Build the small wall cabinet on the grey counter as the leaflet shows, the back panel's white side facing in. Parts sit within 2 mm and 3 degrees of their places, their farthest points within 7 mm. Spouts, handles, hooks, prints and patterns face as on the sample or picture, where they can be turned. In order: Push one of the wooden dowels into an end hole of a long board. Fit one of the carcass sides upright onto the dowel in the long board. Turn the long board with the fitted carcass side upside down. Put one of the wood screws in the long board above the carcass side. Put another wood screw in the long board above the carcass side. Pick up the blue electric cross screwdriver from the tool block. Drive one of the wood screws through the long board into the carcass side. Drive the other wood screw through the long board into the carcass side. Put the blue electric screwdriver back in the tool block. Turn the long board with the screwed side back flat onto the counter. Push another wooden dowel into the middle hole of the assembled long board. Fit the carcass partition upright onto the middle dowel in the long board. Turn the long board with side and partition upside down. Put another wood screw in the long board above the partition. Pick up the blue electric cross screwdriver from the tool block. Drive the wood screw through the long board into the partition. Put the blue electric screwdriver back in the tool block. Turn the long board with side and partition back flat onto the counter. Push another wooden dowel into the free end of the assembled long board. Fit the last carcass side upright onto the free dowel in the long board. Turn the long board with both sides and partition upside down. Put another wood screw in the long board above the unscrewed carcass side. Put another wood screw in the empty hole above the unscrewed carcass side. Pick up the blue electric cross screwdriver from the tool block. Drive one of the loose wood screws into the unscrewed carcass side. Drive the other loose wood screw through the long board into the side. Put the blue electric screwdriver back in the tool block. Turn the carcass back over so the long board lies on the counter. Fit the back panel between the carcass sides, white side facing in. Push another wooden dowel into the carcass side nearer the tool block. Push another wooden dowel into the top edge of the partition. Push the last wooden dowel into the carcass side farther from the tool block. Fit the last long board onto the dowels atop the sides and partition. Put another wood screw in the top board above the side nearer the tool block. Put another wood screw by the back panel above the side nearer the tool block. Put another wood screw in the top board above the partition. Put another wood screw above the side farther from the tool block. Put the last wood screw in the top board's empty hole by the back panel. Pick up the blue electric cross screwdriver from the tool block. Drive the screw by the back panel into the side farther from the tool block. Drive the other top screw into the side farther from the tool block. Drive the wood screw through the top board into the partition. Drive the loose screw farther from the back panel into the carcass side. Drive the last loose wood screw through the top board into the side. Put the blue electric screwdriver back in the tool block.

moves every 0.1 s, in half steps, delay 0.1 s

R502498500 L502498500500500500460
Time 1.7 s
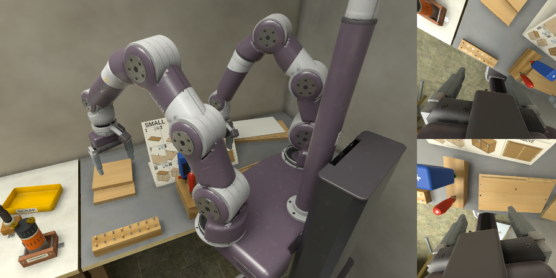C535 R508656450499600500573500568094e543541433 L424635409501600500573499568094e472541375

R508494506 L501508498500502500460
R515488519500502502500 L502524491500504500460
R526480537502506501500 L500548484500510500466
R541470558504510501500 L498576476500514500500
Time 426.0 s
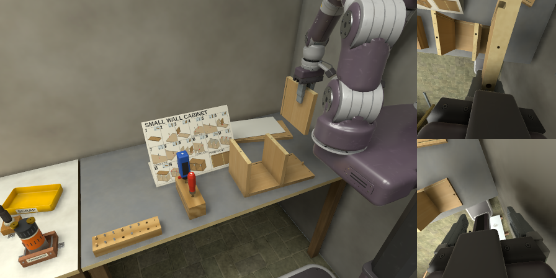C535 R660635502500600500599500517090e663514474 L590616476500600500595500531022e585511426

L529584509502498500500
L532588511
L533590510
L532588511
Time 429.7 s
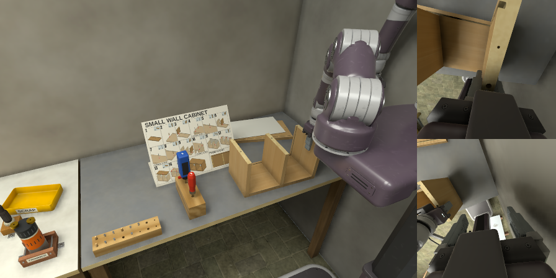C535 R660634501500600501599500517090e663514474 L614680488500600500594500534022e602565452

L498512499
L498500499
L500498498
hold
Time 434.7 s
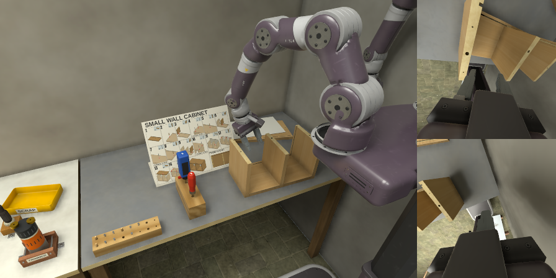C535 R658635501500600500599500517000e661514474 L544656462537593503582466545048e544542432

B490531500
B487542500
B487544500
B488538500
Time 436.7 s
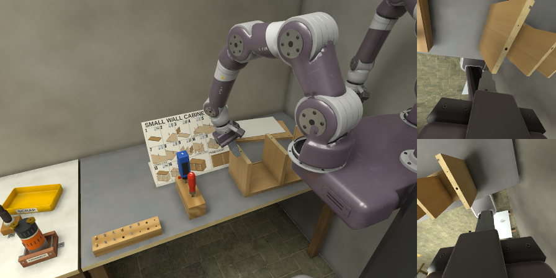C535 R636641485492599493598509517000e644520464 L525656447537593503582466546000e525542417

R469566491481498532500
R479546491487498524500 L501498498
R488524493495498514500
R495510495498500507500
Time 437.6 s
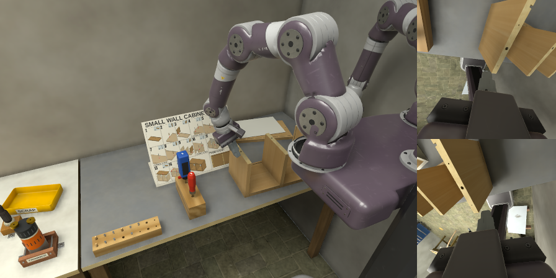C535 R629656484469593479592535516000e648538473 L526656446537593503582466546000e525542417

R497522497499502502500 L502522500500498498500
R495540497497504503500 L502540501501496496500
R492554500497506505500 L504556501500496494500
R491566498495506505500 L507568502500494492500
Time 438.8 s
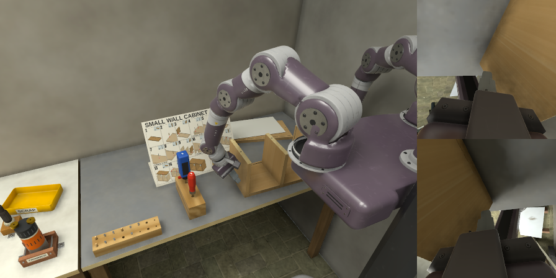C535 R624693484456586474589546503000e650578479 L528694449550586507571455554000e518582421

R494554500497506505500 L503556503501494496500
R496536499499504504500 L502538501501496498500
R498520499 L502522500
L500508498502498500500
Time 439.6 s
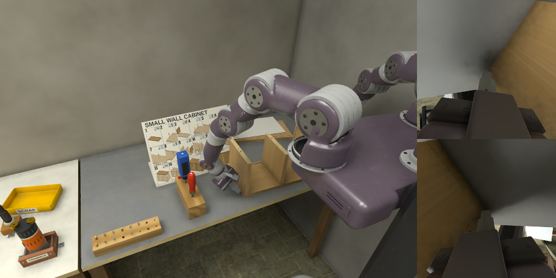C535 R622707484452583474587550497000e651594476 L529708449554583510566450556000e519599418

hold
hold
R499504496 L502504500
R497512497 L506512500
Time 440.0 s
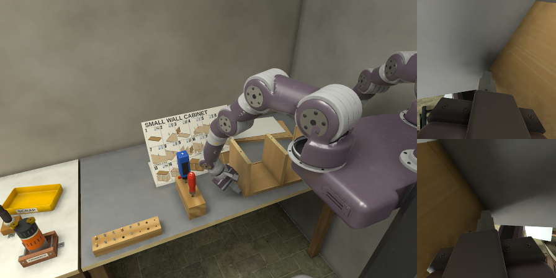C535 R623707485452583474587549497000e651594476 L529708450554583510566450556000e519599418

R493516496 L511518501
R490516492 L513520503
R488510493 L516514504
R486504493 L518504506
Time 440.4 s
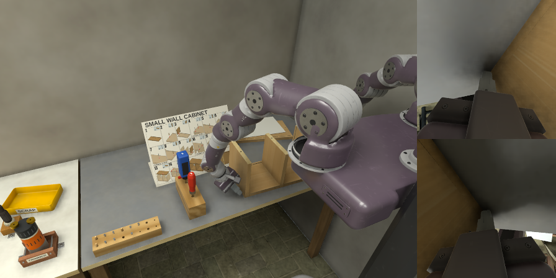C535 R621710484452583473587549497000e650598475 L531712450554583510566450556000e521603418

R486500495 L520504505
R486500493 L517504504
L517504504
hold
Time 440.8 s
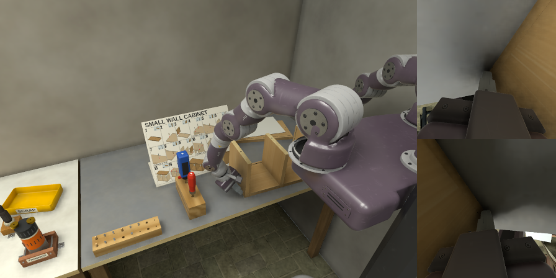C535 R620710484453584474587548498000e648598474 L532712451553584509567451556000e522603419

L519504503
R485506489
hold
R486500485 L522498498
R489494480 L523492494
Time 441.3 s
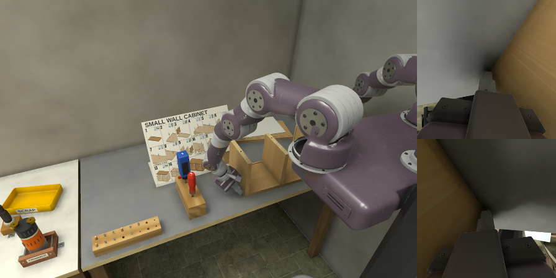C535 R620710484453585474588548499000e648597475 L532712451553585509568452556000e522603419

R495480470497500505500 L529478482
R500468461 L530464472501496496500
R509460452497498505500 L531454461
R515454455499498502500 L527452452501496496500
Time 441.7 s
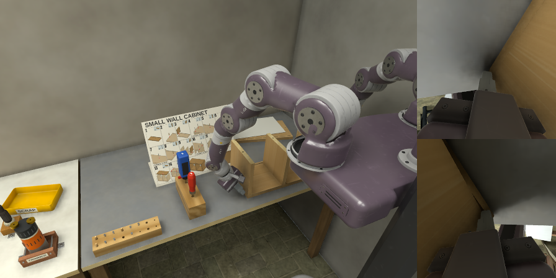C535 R620706480453584474587549498000e648592476 L535709448552585509567452556000e522596419

R518454456498498500500 L526452448
R518454456498496500500 L525454450499498496500
R518456458 L523456451500498498500
R518456456498496500500 L522456449500498498500
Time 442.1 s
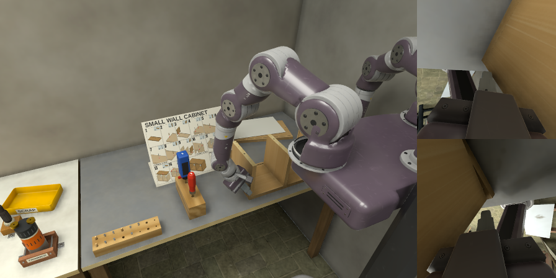C535 R623697471452584473587549499000e651581476 L540699438553584511565451558000e521584416

R519458454 L522458449500498498500
R518458456 L522458449500498498500
R514454466500498500500 L519456460
R507454480 L511454477
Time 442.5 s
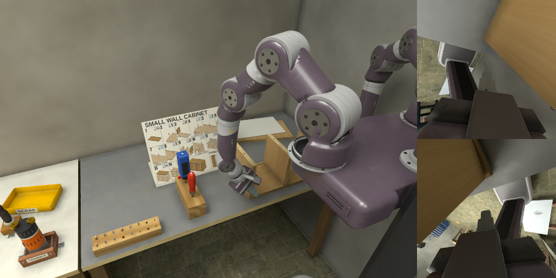C535 R627688462453584472587549501000e655571474 L544690427553584513564450559000e521573410

R497460505 L499458502
R490466525 L489466523
R485474537 L485474539
R482480542 L484480541
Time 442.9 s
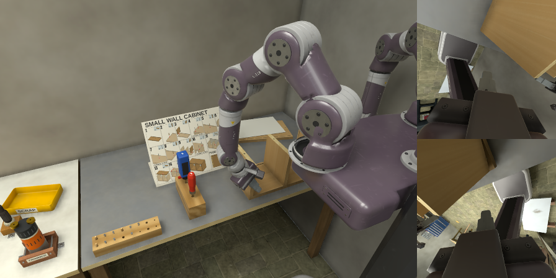C535 R627679462453584472587549501000e654563474 L544681427553584512564451559000e521565410

R484486541 L483484539
R486490534 L484490533500498500500
R487492532 L485492531
R489494530 L487494530
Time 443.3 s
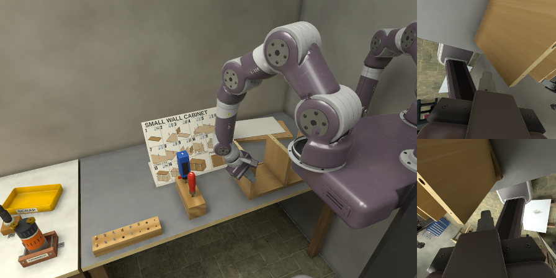C535 R624676471453584471587549501000e651560476 L541678436554584512564451559000e521563414

R489496530 L487496530
R489496532 L485496529
R489496530 L486496526
R489496530 L487496530
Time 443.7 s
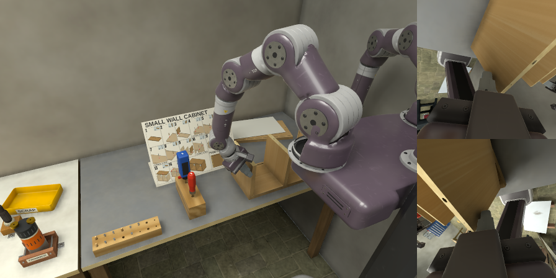C535 R621675478453584471587549501000e649561477 L538677442554584512563451560000e521563417

R491498523 L490496525
R496498516 L496496517
L500496508
R500498500
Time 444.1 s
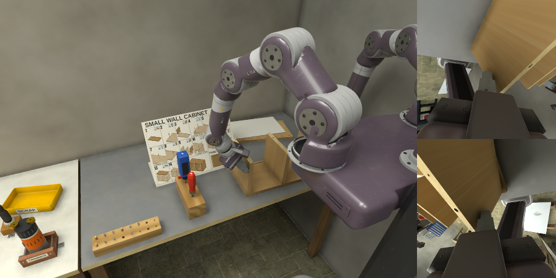C535 R619675483453584471587549501000e648561478 L535677447553584512564451560000e521564419

hold
hold
R504498501 L497496497
R509498502 L493496496
R515500502505498503500 L488498493502500501500
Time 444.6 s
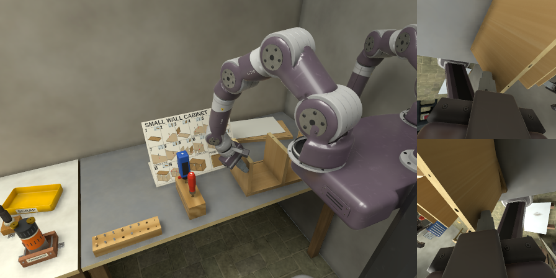C535 R619674484453584471587549501000e648561478 L535677447553584512564451559000e521564419

R519504501509492504500 L485504491507500502500
R516518498523482509500 L488516495514500505500
R508532492538474513500e515518494 L494528500520500507500
R505538488545470515500 L497534503525500510500
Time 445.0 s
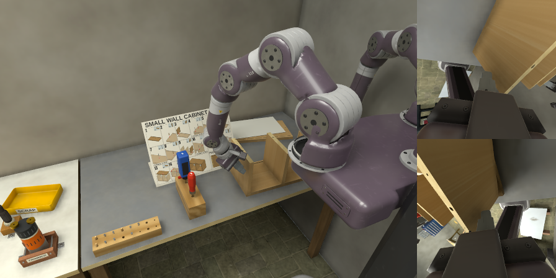C535 R623677484452584476585552512000e651563478 L532678447552584517565449557000e519566416

R507538486548466517500 L499536502528500512500
R507538486550464516500 L499534502528500514500
R505536486547466515500 L499532502526500512500
R501526489536474512500 L498524500521500509500
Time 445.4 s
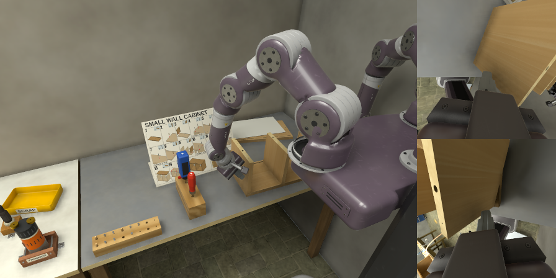C535 R624685482446584493571550549000e655570473 L531686448545583533569444546000e521573411

R500514494523486509500 L498514500514498507500
R501506496511492503500 L500506500
hold
R501498498500500500500
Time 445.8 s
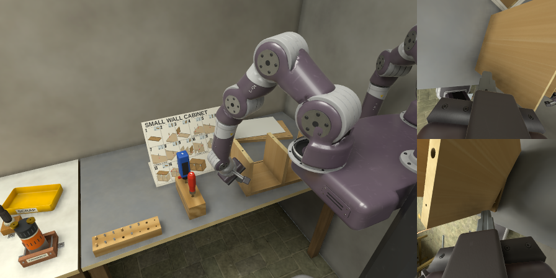C535 R624690481441581501560543567000e658575469 L531690448541581542571443540000e522578408

hold
hold
hold
R497498495500502500500 L503500505500504500500
R493496489500506500500 L507498511500506500500
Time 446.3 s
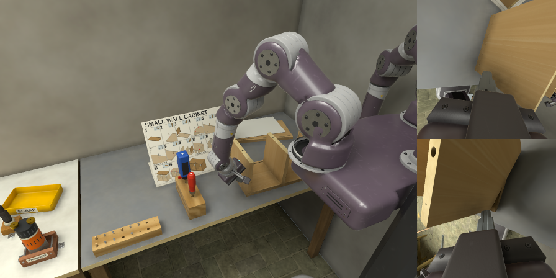C535 R624689481441581501560543567000e658575469 L531690448541581542571443540000e522577408

R488494485500506500500 L510498516500506500500
R485492481500506500500 L515498517500506500500
R483494484 L517498512
R483496490 L516496506502502500500
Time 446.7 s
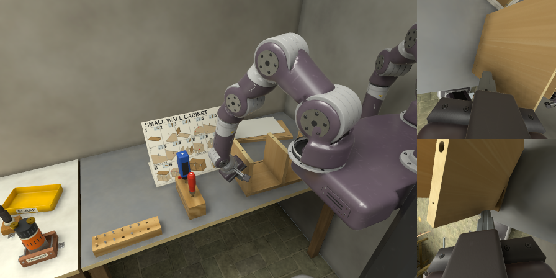C535 R622689478441581503563543564000e656574468 L533690452543581540573443537000e523578411

R486498493 L516496506
R485498491 L518496506
R495498495500500502500
hold
